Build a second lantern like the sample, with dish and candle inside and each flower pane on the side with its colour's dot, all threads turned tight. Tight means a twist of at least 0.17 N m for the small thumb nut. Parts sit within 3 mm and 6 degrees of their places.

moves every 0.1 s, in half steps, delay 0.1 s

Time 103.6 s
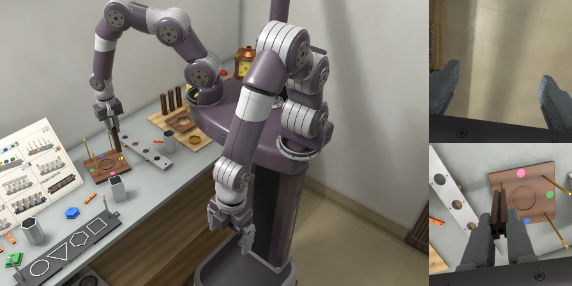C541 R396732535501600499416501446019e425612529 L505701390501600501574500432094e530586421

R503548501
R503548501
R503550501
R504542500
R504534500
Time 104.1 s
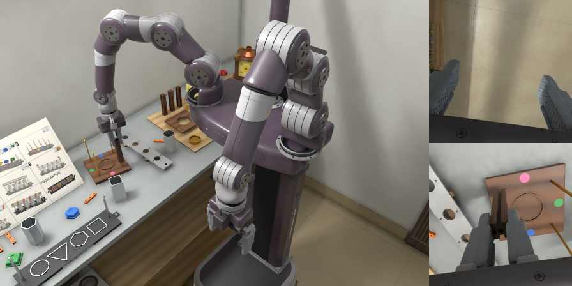C541 R396746535501600499416501446019e419623530 L505701390501600501574500432094e530586421

R504524500
R504514500
R504506500
hold
hold
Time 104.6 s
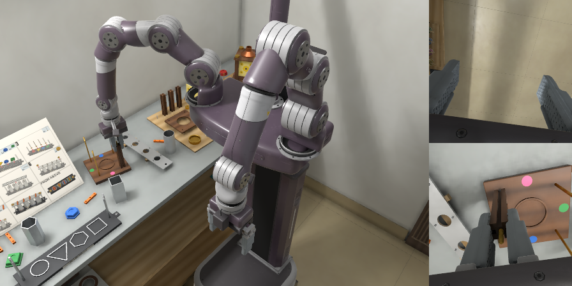C541 R396750535501600499416500446019e418627530 L505701390501600501574500432094e530586421

hold
R503498501500500500517
hold
hold
hold
R504488498
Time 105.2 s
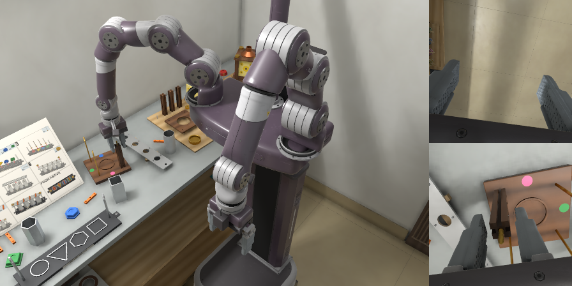C541 R396750535501600499416500446036e418627530 L505701390501600501574500432094e530586421

R504472498
R504450503
R505428509
R516430532500498500500
R532452567500496500500
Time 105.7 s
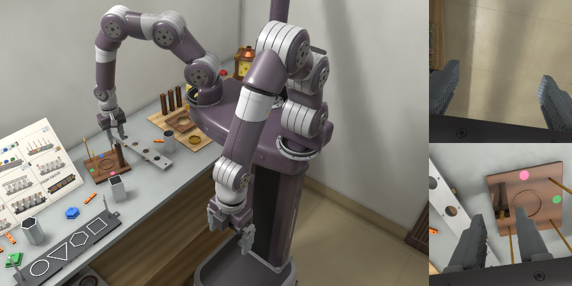C541 R397737538500600500416500445036e424615532 L505701390501600501574500432094e530586421

R541476594500494500500
R545492607500494500500
R545500607502494499500
R545500607502494499500
R547498606502494499500
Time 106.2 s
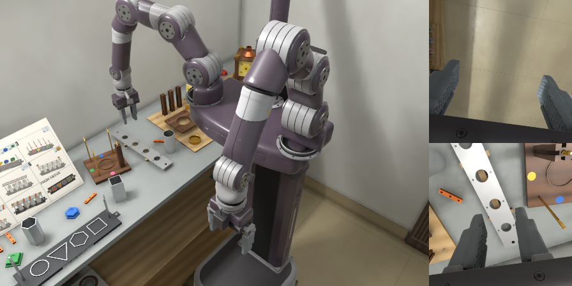C541 R408734566500600499420499440036e433613551 L505701391501600501574500432094e530587421

R547498606502494499500
R546498609502494499500
R546500609502494499500
R545500607502494499500
R546500609502494499500
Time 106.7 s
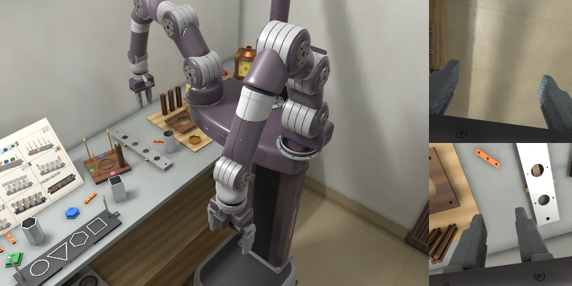C541 R421734595500600498423499436036e444617568 L505701391501600501574500432094e530587421

R545498607503494501500
R547500606503494501500
R544502601504494498500
R539506595504494498500
R529514571
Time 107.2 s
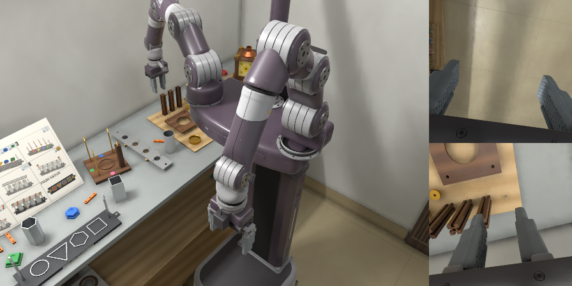C541 R432735623500600499427499431036e453626582 L505701391501600501574500432094e530587421

R516522537503498501500
R506522512
R503510501
hold
R502498499500500500500
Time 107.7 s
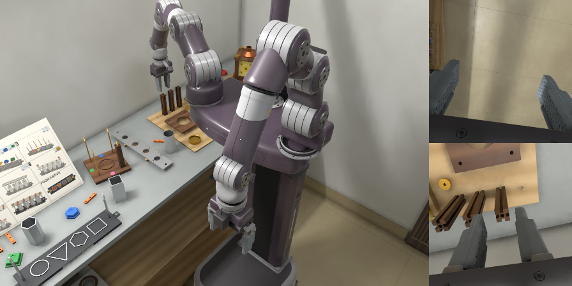C541 R434739628500600500428500431036e455631585 L505701391501600501574500432094e530587421

hold
hold
R494520505
R488540511
R491546509
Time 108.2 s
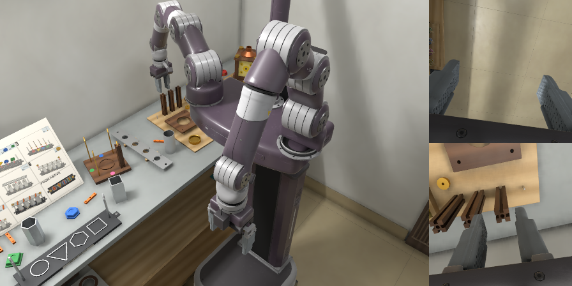C541 R433743630500600499428499431036e454637586 L505701391501600501574500432094e530587421

R496544504
R500538500
R501528497
R501516497
hold
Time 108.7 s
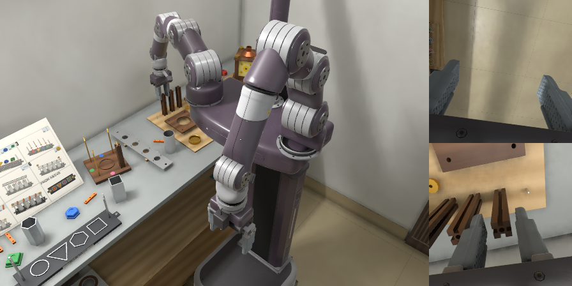C541 R432753630500600499428499431036e453645587 L505701391501600501574500432094e530587421

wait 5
R499496498
hold
hold
hold
R502498499500500500464
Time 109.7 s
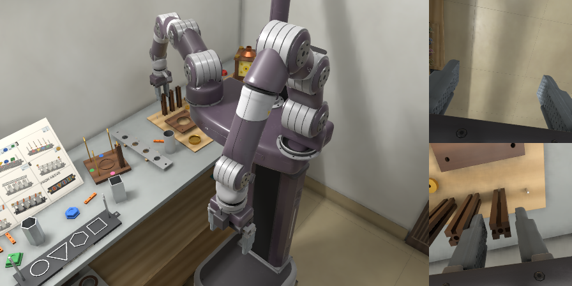C541 R432753630500600500428500431036e453645587 L505701391501600500574500432094e530587421

hold
hold
R501498497
R501490497
R501476497
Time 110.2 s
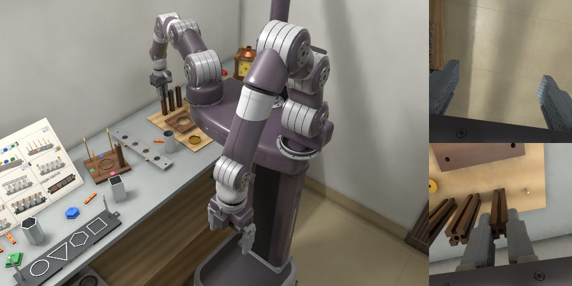C541 R432752630500600500428500431019e453644587 L505701391501600500574500432094e530587421

R502460499
R503452496
R501434497
R501412497
R502398499
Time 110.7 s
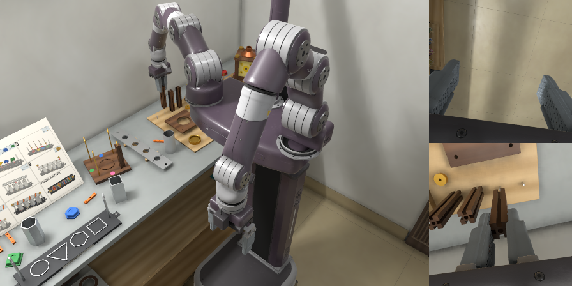C541 R432736630499600500428500431019e454631584 L505701391501600500574500432094e530587421

R502392499
R495394491499496498500
R488400477499488498500
R474426453499474498500
R457464423498458501500
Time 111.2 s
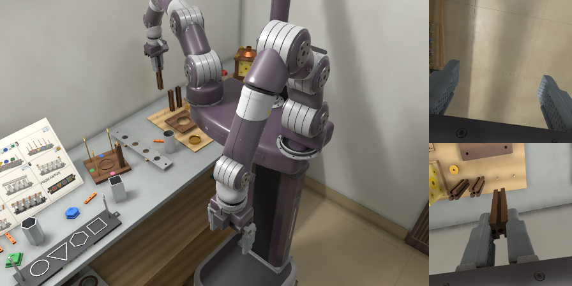C541 R429710625500600501435501424019e455611576 L505701391501600500574500432094e530587421

R443490405498448501500
R441496400497444499500
R441498397497442499500
R443498401498444501500
R442498399498444501500
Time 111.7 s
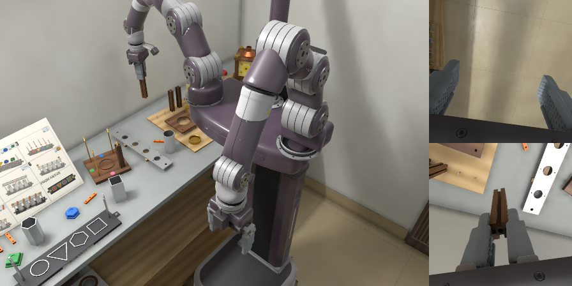C541 R413709599500600501482501402019e446603561 L505701391501600500574500432094e530586421

R444498398498444501500
R442498399498444501500
R443500401498444501500
R446500406498448501500
R450498413498450501500
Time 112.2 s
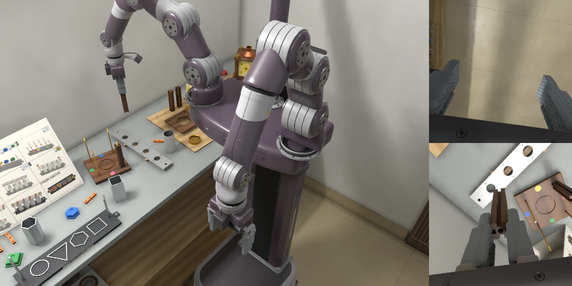C541 R396709572500600501534500406019e437601547 L505701390501600500574500432094e530586421

R460498430498460501500
R473498451498472501500
R486498471498484501500
R496498488
hold
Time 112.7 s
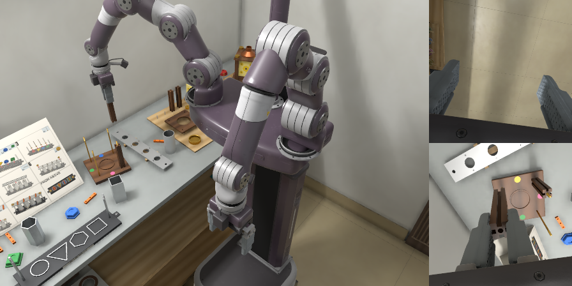C541 R389709560500600500555500416019e433602540 L505701390501600501574500432094e530586421

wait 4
R504498500
hold
hold
hold
R488502490
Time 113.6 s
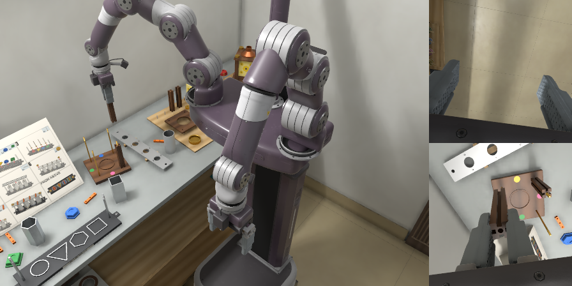C541 R389709560500600500554500416019e434602541 L505701390501600501574500432094e530586421

R472508480
R470514480
R475518481501498502500
R486516489
R498512496
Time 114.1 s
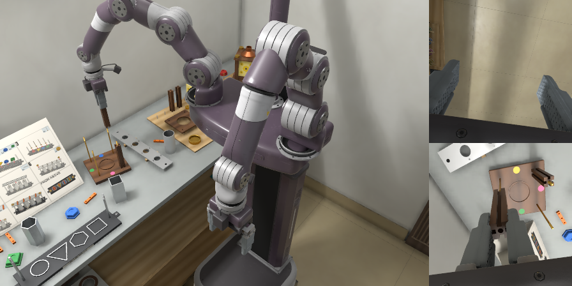C541 R382714556501600500555500417019e428607539 L505701390501600501574500432094e530586421

R504506500
hold
R503498501
hold
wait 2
R502498499
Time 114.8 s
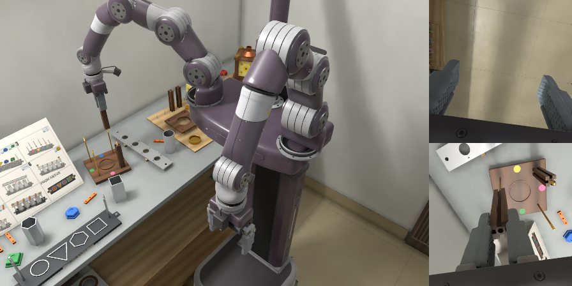C541 R382715556500600500555500417019e428607539 L505701390501600501574500432094e530587421

R502502499
R503506501
R503506501
R503502501
hold
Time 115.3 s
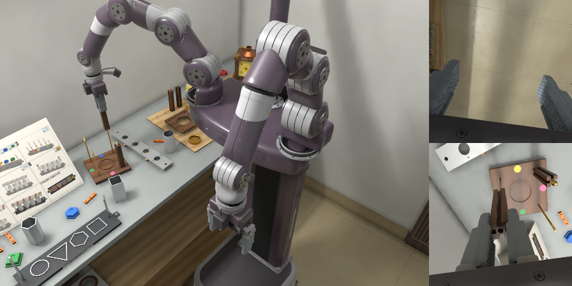C541 R382716556500600500555500417019e427609539 L505701390501600501574500432094e530586421

hold
hold
R503516501
R503536501
R502546499
R502550499
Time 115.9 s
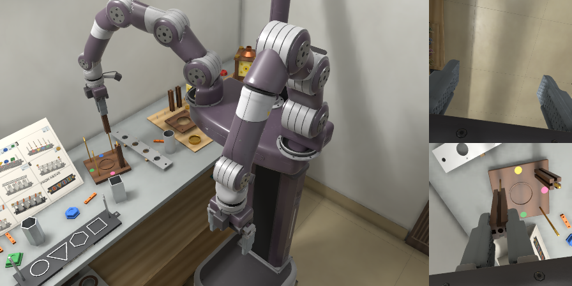C541 R382723556500600500555500417019e425613540 L505701390501600501574500432094e530586421

R503550501
R503548501
R504548500
R503550501
R503550501
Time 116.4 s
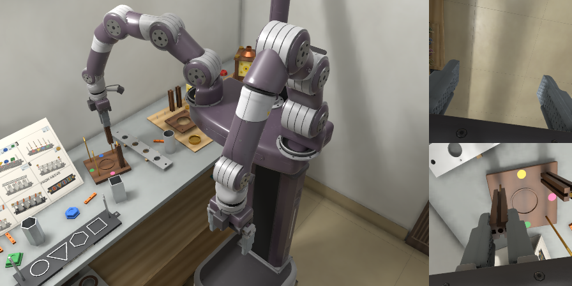C541 R382738556501600500555500417019e420624542 L505701390501600501574500432094e530586421

R502548499
R502542499
R503534501
R504524500
R504516500
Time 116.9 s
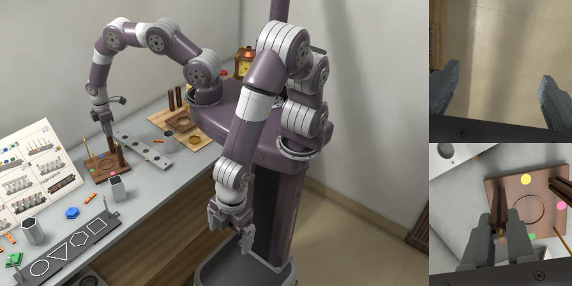C541 R382750556500600500555500417019e417634542 L505701390501600501574500432094e530587421

hold
R503500501
hold
hold
R502498499500502500517
hold
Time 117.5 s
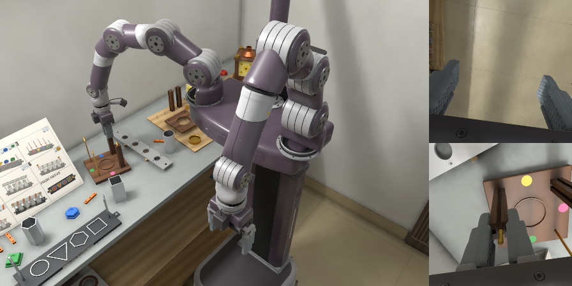C541 R382751556500600500555500416031e417635543 L505701390501600501574500432094e530587421

hold
hold
R503488501
R503474501
R505452502
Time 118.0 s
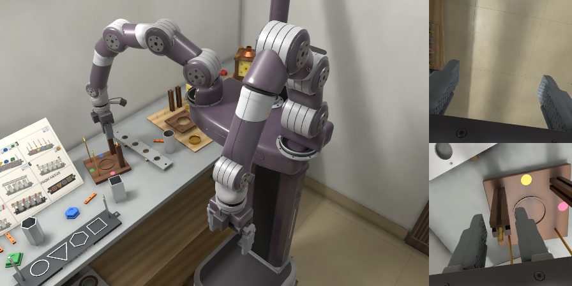C541 R382748556500600500554500416036e418632542 L505701390501600501574500432094e530587421

R507426505500502500500
R522428527500512500500e521436514 Le501500502
R548450559500528500500
R563478580499540498500
R570492590499544498500
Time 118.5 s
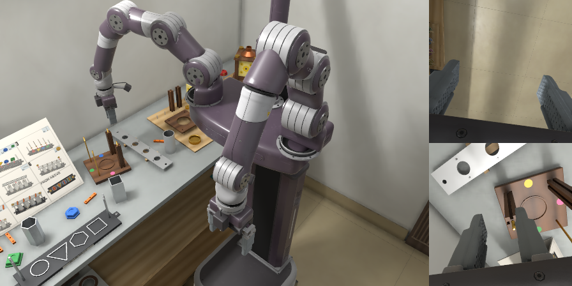C541 R391734567500600500538500407036e425619549 L505701390501600501574500432094e530587421

R572496594500546500500
R572498594500546500500
R574498593502546499500
R573498591502546499500
R572500594501546497500
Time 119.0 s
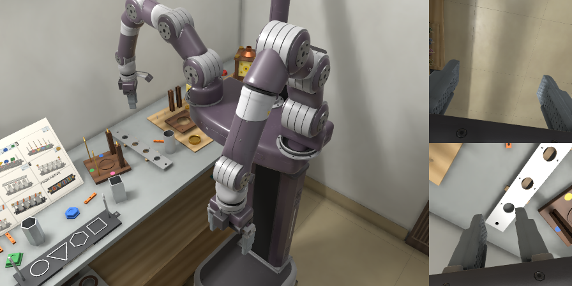C541 R410734593499600499495499400036e438619566 L505701390501600501574500432094e530587421

R572500594501546497500
R571500592502546499500
R571498592502546499500
R571498592502546499500
R571500592502544499500
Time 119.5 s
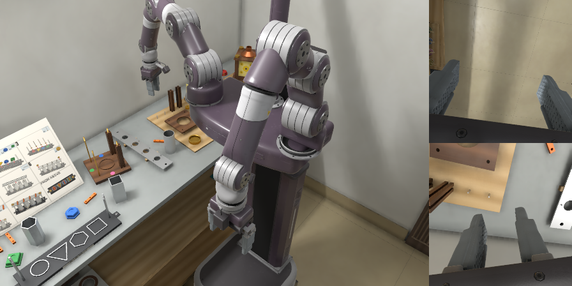C541 R429734618499600499453499411036e451623580 L505701391501600501574500432094e530587421

R569502588502544499500
R561506581502540499500
R547512562502530499500
R528522533502516499500
R510522511502506499500
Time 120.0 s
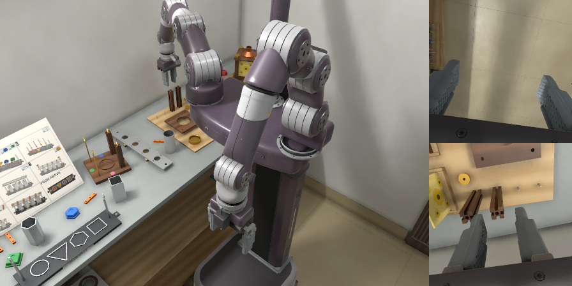C541 R443737637499600499429499430036e460633588 L505701391501600501574500432094e530587421

R503510501
hold
R501498497
hold
hold
hold
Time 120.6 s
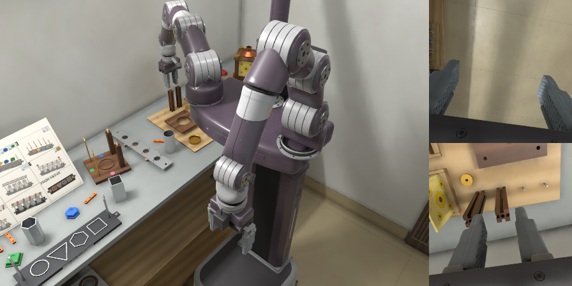C541 R443739637500600500428500430036e460634589 L505701391501600500574500432094e530587421

R499498498
hold
R499498498
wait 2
R494520505
R488542511
R490548507
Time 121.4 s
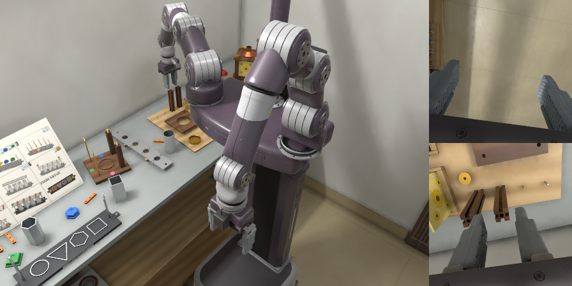C541 R441743638500600500428500430036e459640590 L505701391501600501574500432094e530587421

R496544504
R500538500
R501530497
R501516497
hold
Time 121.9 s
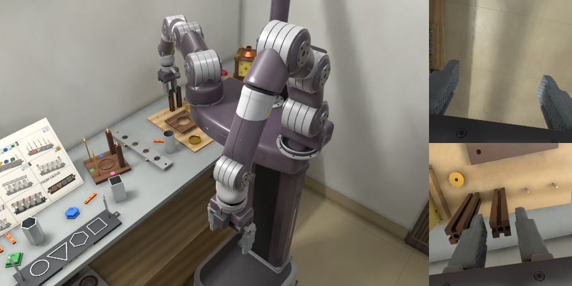C541 R441753639500600500428500430036e459649591 L505701391501600501574500432094e530587421

hold
R502498499500500500464
hold
hold
hold
R501494497
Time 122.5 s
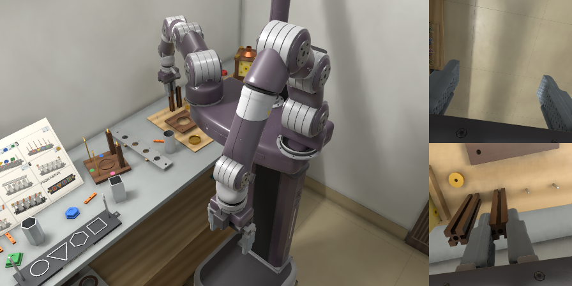C541 R441753639500600500428500430019e459649591 L505701391501600500574500432094e530587421

R501482497
R501466497
R501450497
R502438499
R502418499
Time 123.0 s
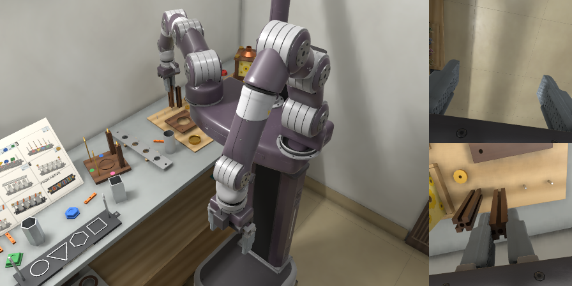C541 R441743639500600500428500430019e459640590 L505701391501600500574500432094e530587421

R502398499
R501390497
R497390495
R484402477500502500500
R469420453
